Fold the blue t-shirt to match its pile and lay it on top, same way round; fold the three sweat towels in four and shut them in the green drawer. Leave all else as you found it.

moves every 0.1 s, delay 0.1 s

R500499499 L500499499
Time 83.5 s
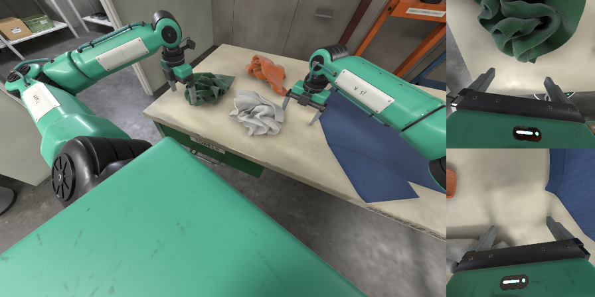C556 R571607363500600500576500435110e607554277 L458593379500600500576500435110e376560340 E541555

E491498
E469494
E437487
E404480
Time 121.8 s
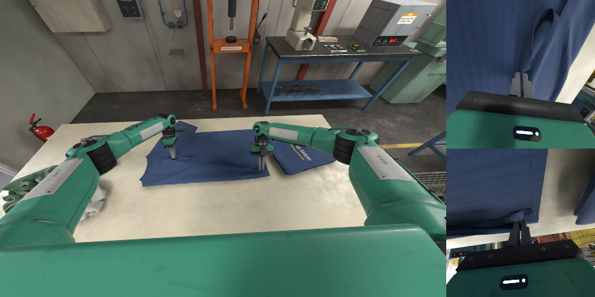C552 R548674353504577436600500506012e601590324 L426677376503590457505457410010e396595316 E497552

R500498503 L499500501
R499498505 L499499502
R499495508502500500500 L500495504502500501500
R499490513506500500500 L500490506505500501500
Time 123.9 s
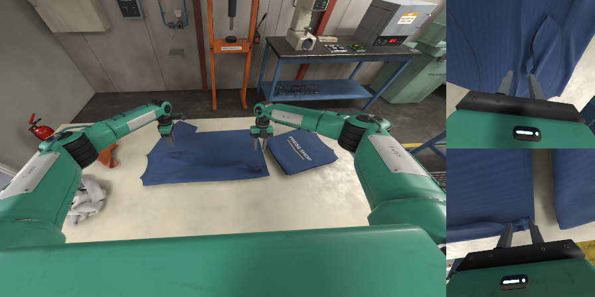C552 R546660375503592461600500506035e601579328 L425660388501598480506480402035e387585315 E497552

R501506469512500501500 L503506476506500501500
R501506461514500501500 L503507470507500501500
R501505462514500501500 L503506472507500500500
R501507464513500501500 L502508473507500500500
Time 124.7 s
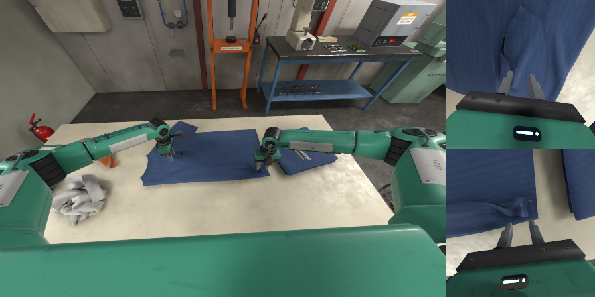C552 R547667348500600497600500506035e625578313 L427668368500600499506499400035e370589300 E497552

R500515483 L501514484
R501517488 L501516487
R501516490 L501514490
R500511498 L500511497
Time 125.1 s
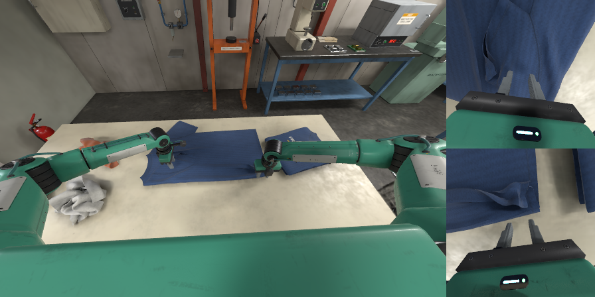C552 R547674341500600500600500506035e628581309 L428675361500600500506500400035e367591296 E497552

R499507506 L500507506
R500504513 L500504512
R500502516 L499502514
R499501518 L499500514e509498510
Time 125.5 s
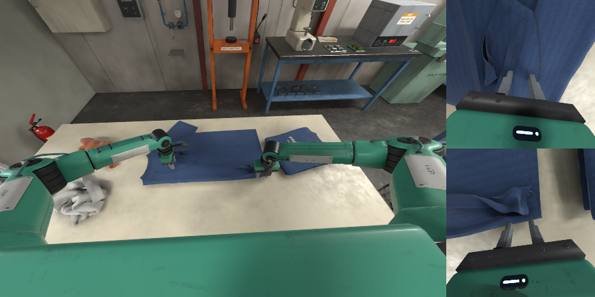C552 R547677344500600500600500506035e626583310 L427678364500600500506500400035e369593297 E497552

R499500519 L499499514
R500499519 L498499514
R500499519 L498500514
R499500519 L499500514
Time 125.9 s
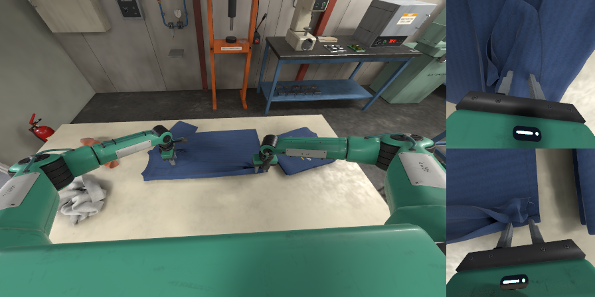C552 R547677353500600500600500506035e623583313 L427678371500600500506500400035e372593300 E497552

R500500520 L499500514
R500499519 L499499514
R500499519 L498499515
R500500519 L498500515
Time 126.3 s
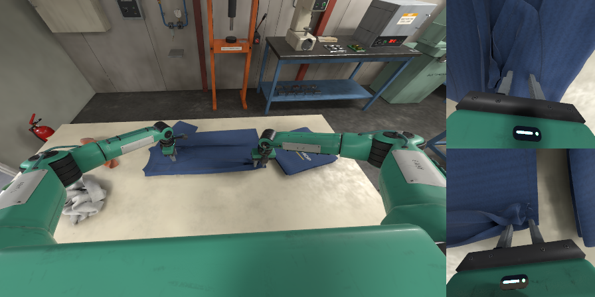C552 R547677362500600500600500506035e619584316 L426678378500600500506500400035e376593304 E497552

R499500519 L499500514
R499500520 L499500513
R499499520 L499500514
R500499519 L498500514
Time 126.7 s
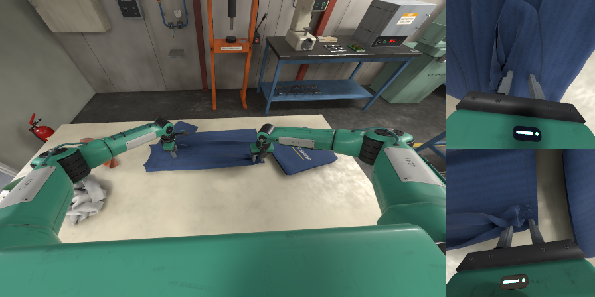C552 R546678371500600500600500506035e615584319 L426678384500600500506500400035e380594307 E497552

R500498519 L498498514
R499489516 L499489511
R499478513 L499478508
R499470511 L500471506
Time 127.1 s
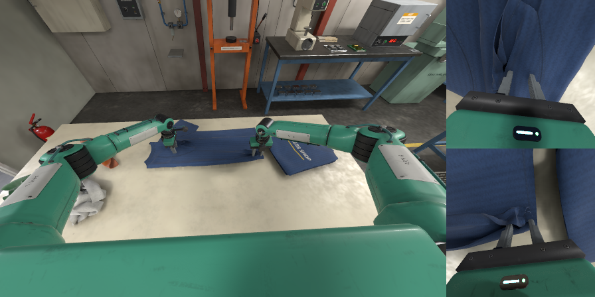C552 R546675379500600500600500506035e611584321 L425675390500600500506500400035e384593309 E497552

R499470510 L500471505e500485507
R500481506 L500481502
L500493500
hold
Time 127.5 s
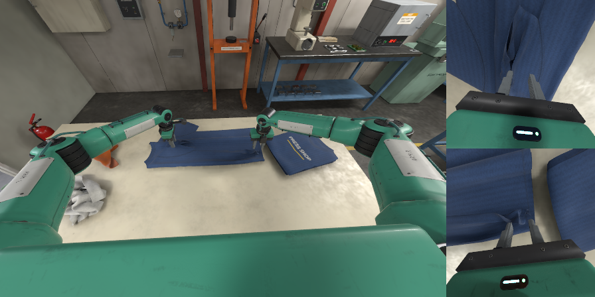C552 R546665383500600500600500506035e611579323 L425665392500600500506500400035e382587311 E497552

hold
hold
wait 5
R487502493 L493503484
R474506487 L486507470
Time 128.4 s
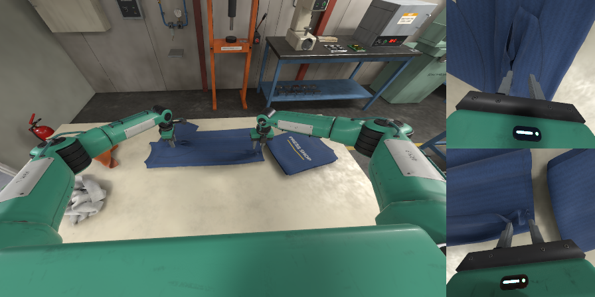C552 R546665383500600500600500506035e611579322 L425665392500600500506500400035e383587311 E497552

R468507485 L482508464
R469506486e481504509 L482508465
R470507486 L484509467
R475507488 L487509470
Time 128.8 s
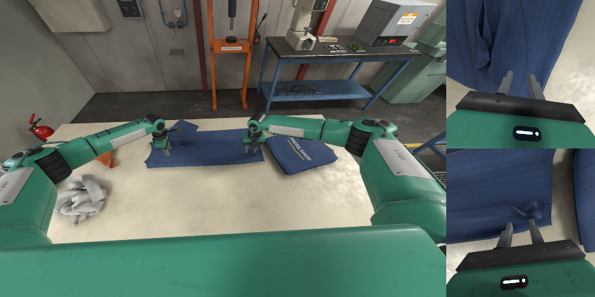C552 R534668377500600500600500506035e605581325 L418669378500600501506501400035e371588301 E497552

R486510491 L493509481
R496511495 L499510492
R501513496 L501511497
R502513496 L501510498
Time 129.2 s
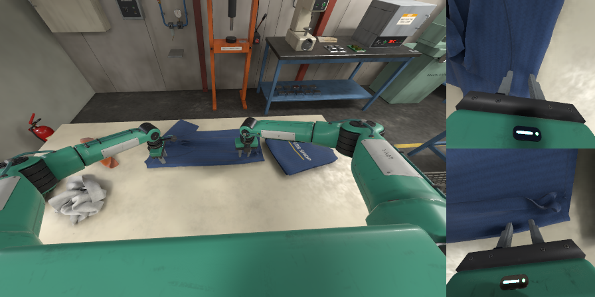C552 R527673374500600500600500506035e601584327 L415674370500600500506500400035e366590295 E497552

R501512496 L500510497
R500510497 L500509496
R500506497 L501505497
L500504498
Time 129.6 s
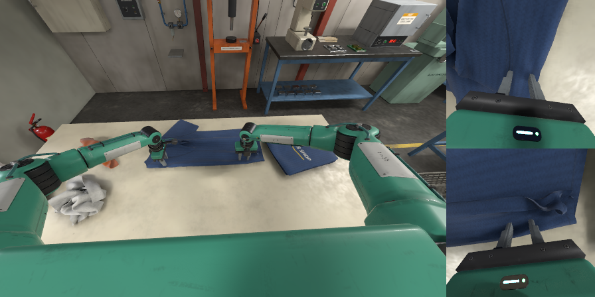C552 R527679372500600500600500506035e599587326 L415678369500600500506500400035e366592295 E497552

hold
hold
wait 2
R500500501
hold
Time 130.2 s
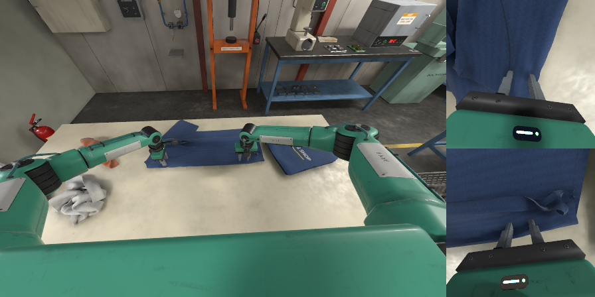C552 R527679372500600500600500506035e599587326 L415678369500600500506500400035e366592295 E497552

hold
hold
R501499491 L501504490
R501499483 L501504482
R502499479 L501503477e492498492
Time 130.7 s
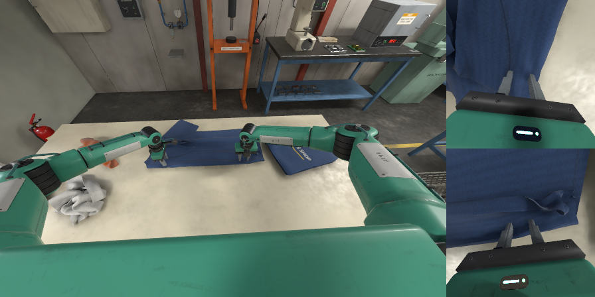C552 R527679370500600500600500506035e601587325 L415678367500600500506500400035e365592293 E497552

R502499479 L501503476
R501500479 L501503477
R501500480 L501503478
R502500480 L501503478
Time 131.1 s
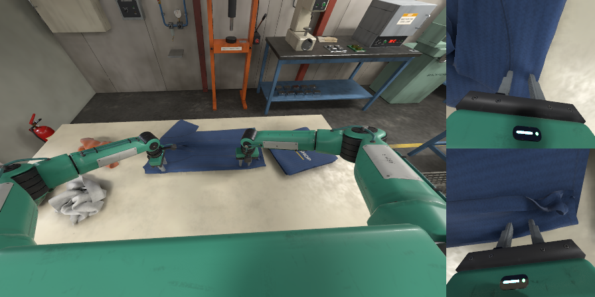C552 R527679362500600500600500506035e604587324 L415678360500600501506501400035e361591290 E497552

R501499479 L502503477
R501499479 L501503477
R502500480 L501503477
R502500480 L501503477
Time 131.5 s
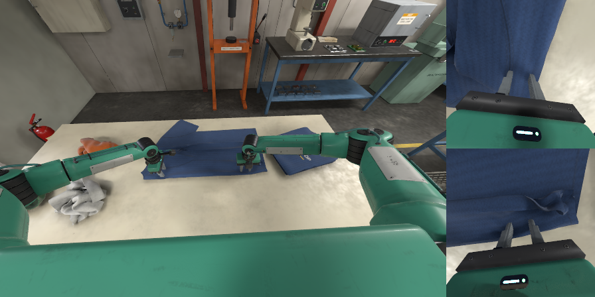C552 R528679352500600500600500506035e609588321 L416679350500600501506501400035e357590284 E497552

R501500481 L501503479
R501500488 L501503486
L500503493
R500499499
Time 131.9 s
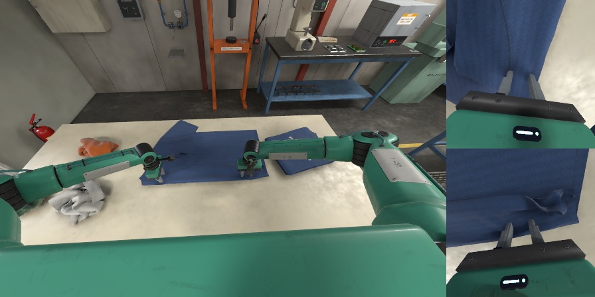C552 R528679347500600500600500506035e610588320 L416679344500600501506501400035e355590282 E497552

hold
hold
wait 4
R500500498 L500503496
R500500491 L500503490
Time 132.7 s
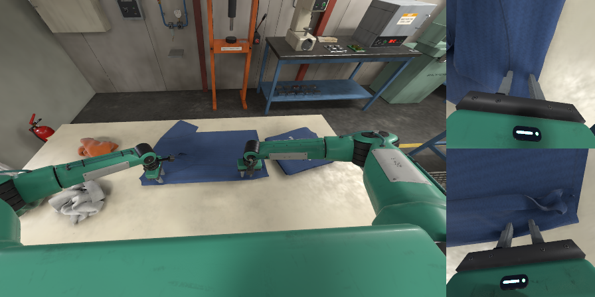C552 R528679346500600500600500506035e610588320 L416679343500600500506500400035e355590281 E497552

R501500484 L501502482
R502499481 L501502478
R501499480 L501502478
R501500480 L501502479e495497494
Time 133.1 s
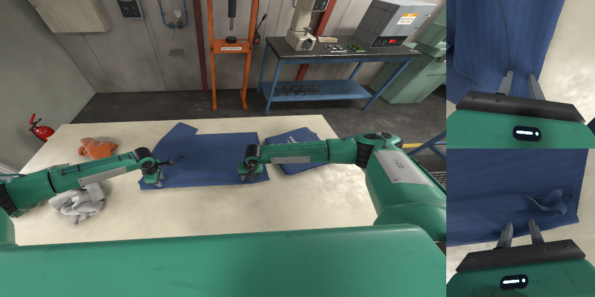C552 R529679340500600500600500506035e612588319 L417679337500600501506501400035e353589278 E497552

R502500480 L501502480
R502500480 L501501479
R501500480 L502501478
R501500480 L502501479
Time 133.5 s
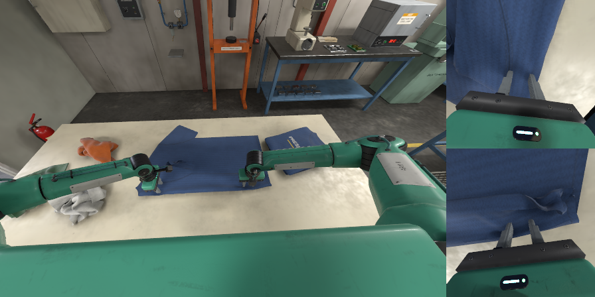C552 R529679331500600500600500506035e615589317 L417678328500600500506500400035e350588275 E497552

R502500481 L501501479
R502500481 L501501479
R501500482 L501500480
R500500488 L501500487
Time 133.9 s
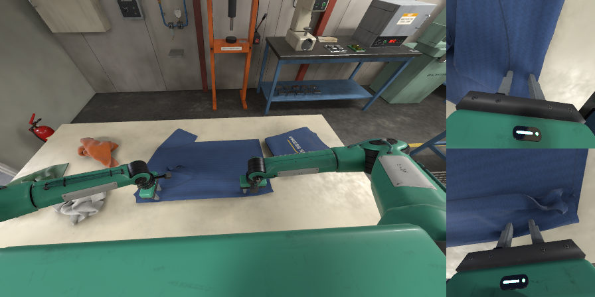C552 R530679323500600500600500506035e616591315 L418678320500600500506500400035e348587270 E497552

hold
hold
hold
hold
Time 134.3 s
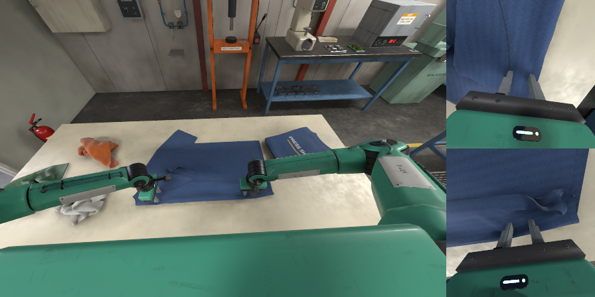C552 R530679322500600500600500506035e617591315 L418678318500600500506500400035e348587269 E497552

hold
R501500499
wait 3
R501488499 L500489499
R501476499e503485504 L500478499
R501472500501501500500 L500474500
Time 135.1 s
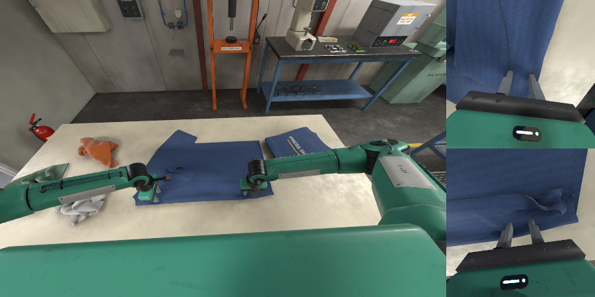C552 R530677321500600500600500506035e617590314 L418677318500600500506500400035e347586269 E497552

R503476502500503500500 L500476503
R507484506500509500500 L499484510
R510491512500514500500 L497491517
R512495514500516500500 L497495520
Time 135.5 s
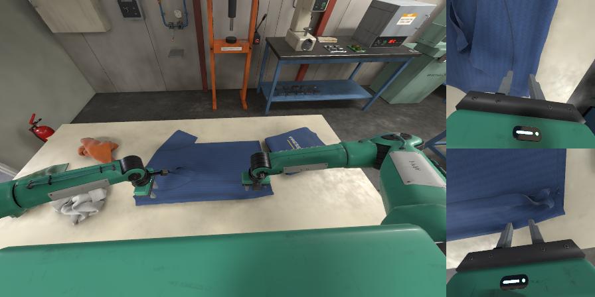C552 R531667323500600500600500499035e620585315 L417668320500600500506500400035e346582269 E497552

R513495514500517500500 L497495520
R513495514500517500500 L497495519
R513495514500516500500 L496495519
R512495514500517500500 L496494519
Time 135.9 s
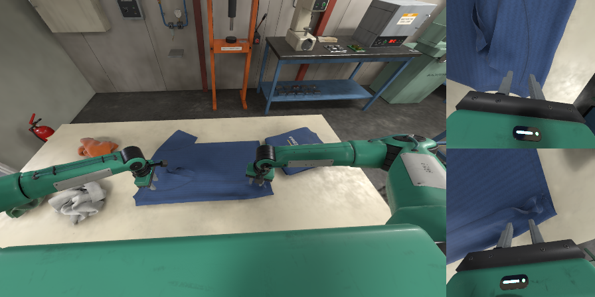C552 R537665330500600500597500474035e624583312 L416666329500600500506500400035e347582272 E497552

R513495514500517500500 L497494519e505497512
R513495514500516500500 L497495520
R513495514500516500500 L497495519
R512494514501517500500 L497495519
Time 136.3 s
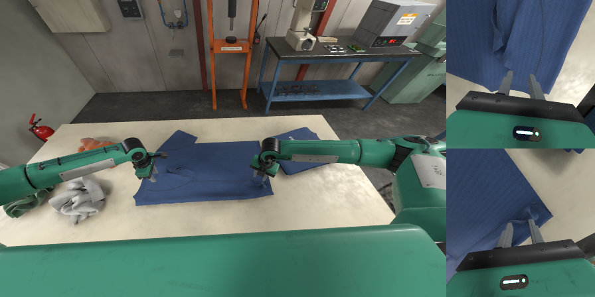C552 R542663336500600500587500451035e627582309 L414664338500600500506500400035e349582276 E497552

R512494513501517500500 L496494519
R512495513500516500500 L496494519
R513495514500517500500 L496495519
R513495514500517500500 L496495519
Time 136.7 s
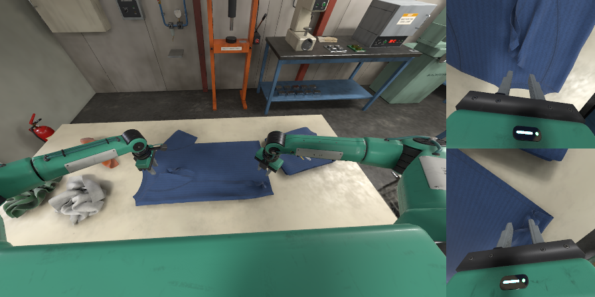C552 R547661343500600500571500430035e630581307 L412661347500600500506500400035e351582280 E497552

R512495514500516500500 L496495519
R512494514501516500500 L497495519
R512494514501517500500 L497494519
R512495513500517500500 L496494519
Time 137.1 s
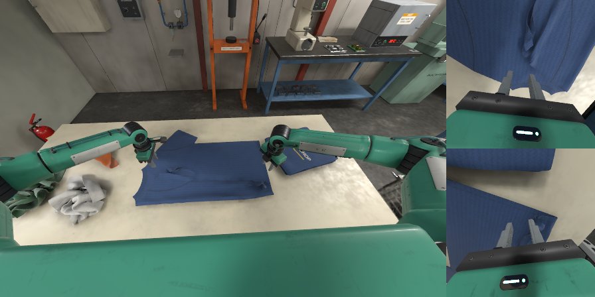C552 R553659350500600500551500414035e632580306 L410660356500600500506500400035e354582285 E497552

R513495513500516500500 L496495519
R512494514500516500500 L496495519
R512494514500517500500e500495502 L497494519
R512495513500517500500 L496494519e510497515
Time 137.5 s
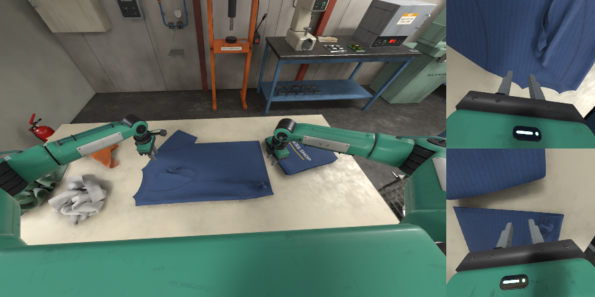C552 R558657356500600500527500404035e633579305 L408657365500600500506500400035e357582289 E497552

R512495513501515500500 L496495518
R507496508501509500500 L498497510
R502498501500503500500
L500498499
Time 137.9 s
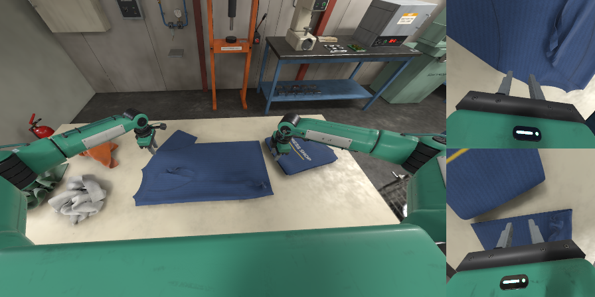C552 R562655361500600500506500400035e633578304 L407656372500600500506500400035e360581293 E497552

hold
hold
hold
L500500500
hold
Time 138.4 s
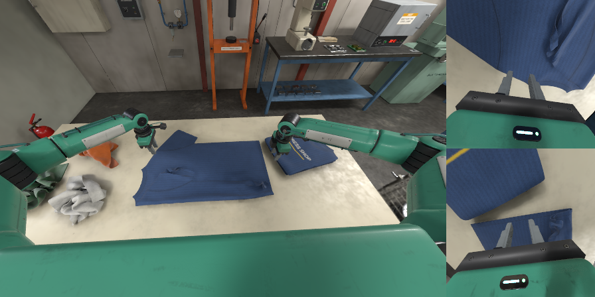C552 R562655361500600500506500400035e633578305 L407655372500600500506500400035e360581293 E497552

hold
L501499499
hold
hold
B503500500
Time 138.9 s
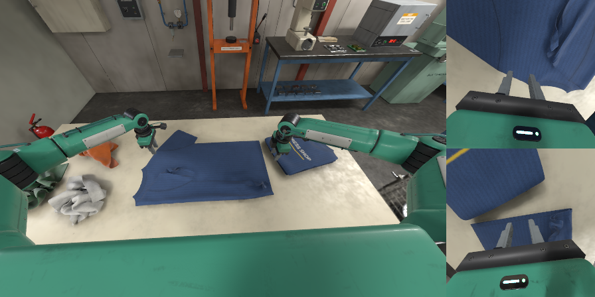C552 R562655361500600500506500400035e633578305 L407656373500600500506500400035e360581294 E497552

B513498501
B526496502
B536495502
B542494502
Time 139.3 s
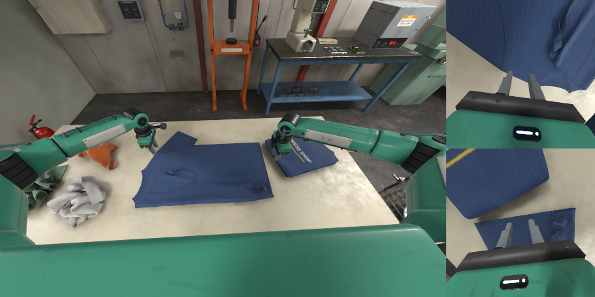C552 R563655363500600501506501400035e633578307 L407655374500600501506501400035e361581296 E497552

B541494503
B536495503
B525496502
B511498500
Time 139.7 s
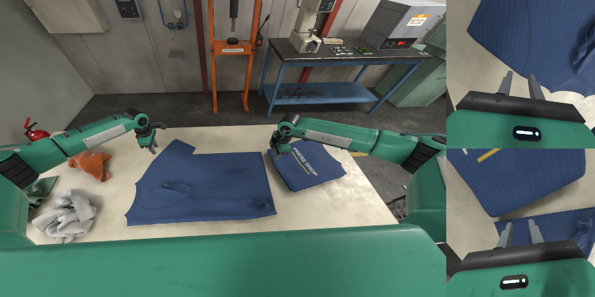C552 R562656361500600500506500400035e633577304 L407656372500600500506500400035e360581293 E497552

hold
hold
hold
hold
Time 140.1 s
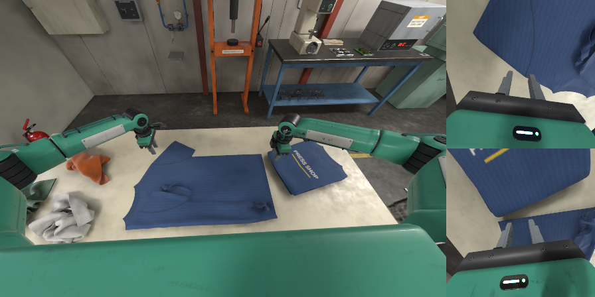C552 R562655361500600500506500400035e634577305 L407655372500600500506500400035e360581294 E497552

hold
hold
hold
hold
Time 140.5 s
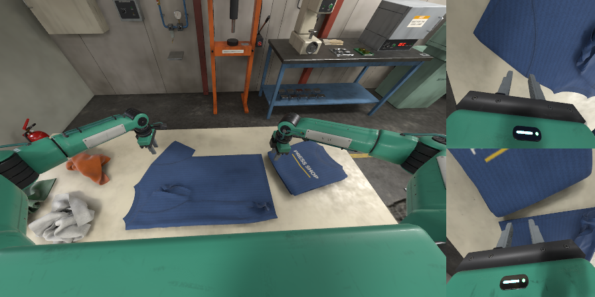C552 R562656361500600500506500400035e633578304 L407656372500600500506500400035e360581293 E497552

hold
R495505506500500500497 L507506512500500500497
R489510513 L515513525500500500497
R487512517 L517516531
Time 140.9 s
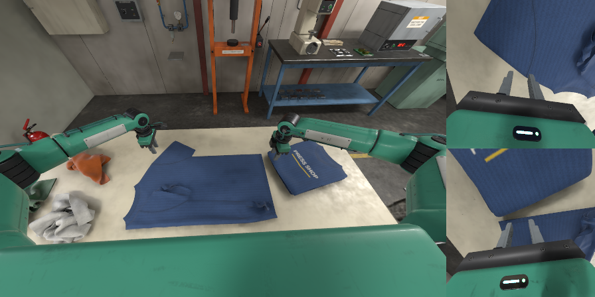C552 R561657364500600500506500400032e630579308 L409658377500600500506500400032e365583299 E497552

R488512516 L516514530
R488511515 L517513528
R488510514501501500500 L516513527
R488512513 L515514526500501500500
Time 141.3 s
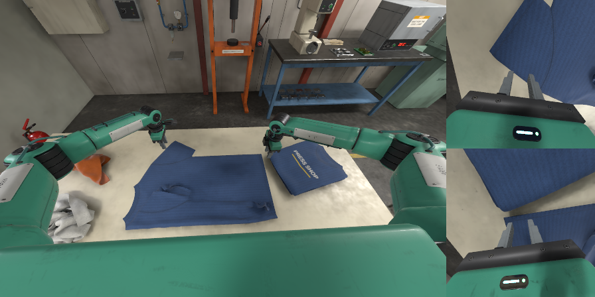C552 R556662370500600500506500400032e625582311 L415664388500600500506500400032e375587306 E497552

R489514512 L513515524
R492517509 L509516516
R495520505 L504517509
R496521503 L501517505
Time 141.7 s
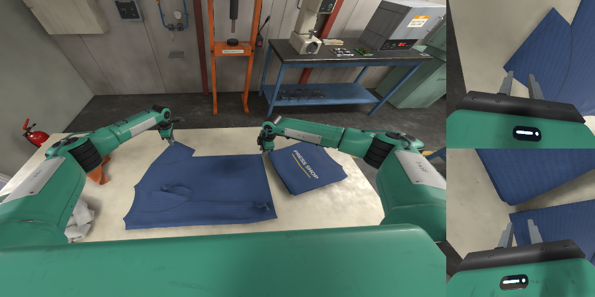C552 R551669375500600500505500400032e618586315 L421670399501600499505499400032e389591314 E497552

R496520502 L501515504
R497512501 L501508503
hold
hold
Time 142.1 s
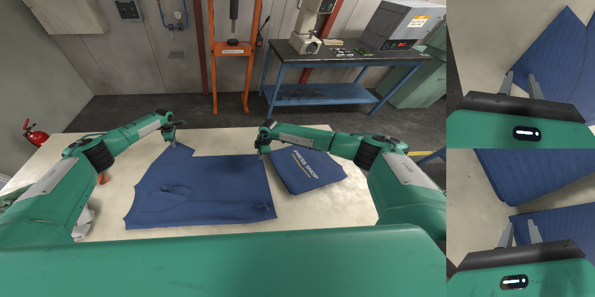C552 R550677377500600500505500400032e614590316 L422677401500600499505499400032e395594316 E497552

R500498499 L500499498
L500499498
hold
hold
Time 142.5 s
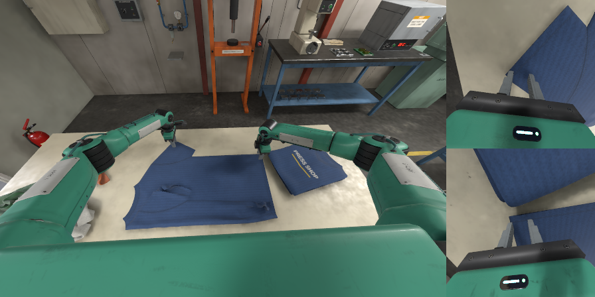C552 R550677377500600500505500400032e614590316 L422677401500600500505500400032e395594316 E497552

R500498500
hold
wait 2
R500502499 L500501500
R501504499 L500503501
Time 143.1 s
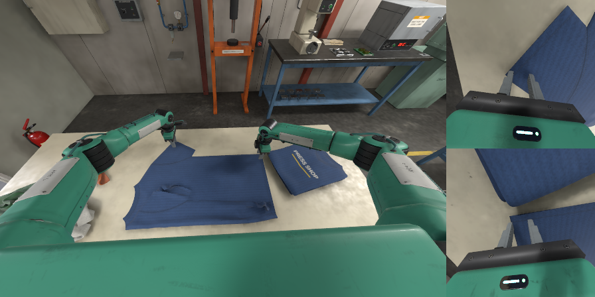C552 R550677377500600500505500400032e614590316 L422677401500600500505500400032e395594316 E497552

R501505499 L500505501
R501505499 L500505501
R501505499 L499506501
R501505500 L499508501
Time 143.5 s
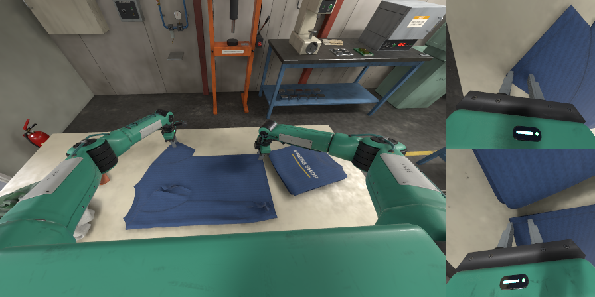C552 R550679377500600500505500400032e613591317 L422678403500600500505500400032e397595317 E497552

R500503500
L499508499500500501500
hold
hold
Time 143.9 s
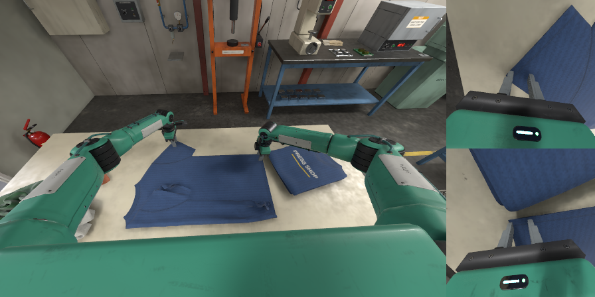C552 R550680378500600500505500400032e613592317 L421678404500600500505500400032e399595318 E497552

R500500500500500500497 L499505498500500500497
L499502497
R500500498500500500497 L499502497499500500497
R500500497 L500502496e503497501
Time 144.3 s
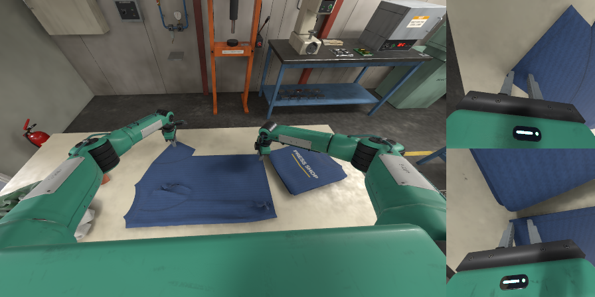C552 R551680377500600500506500400029e613591317 L421678404500600501505501400029e398595317 E497552

R500500497500500500497 L500502496500500500497e502498501
R500500497 L499502496
R500500497500500500497 L499502496500500500497
R500500497 L500502495
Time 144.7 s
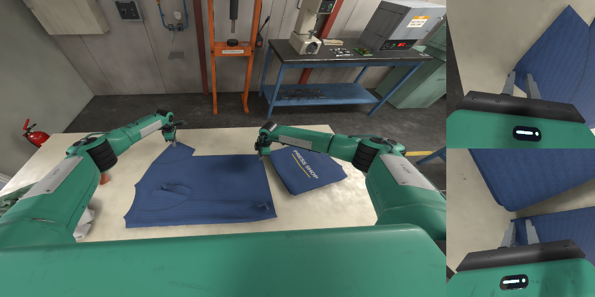C552 R551680377500600500506500400023e614591316 L422678403500600500505500400024e397594317 E497552

R500500497500500500497 L499502495499500500497
R500500496 L499502496
R500501497500500500497 L499502496500500501497
R500500497
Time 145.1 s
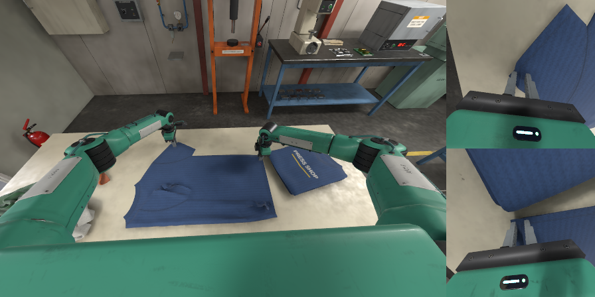C552 R551680376500600500506500400017e614591316 L422678402500600500505500400018e396594317 E497552

R500500497500500500497 L499502496500500500497
R501501497 L500502496
R501501497500500500497 L500502496499500500497
L500502495
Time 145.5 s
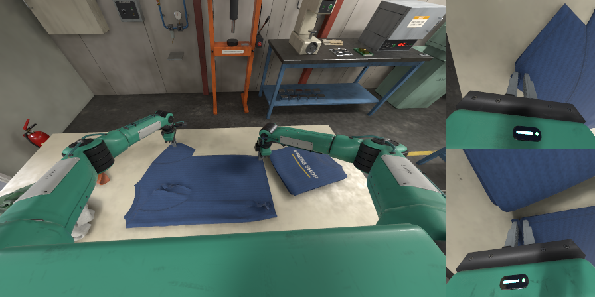C552 R551680375500600500506500400012e615591316 L422678401500600501505501400012e395594316 E497552

R500500497500500500497 L500502496500500500497
R500500497 L499502496
L499502496500500500497
R500500498
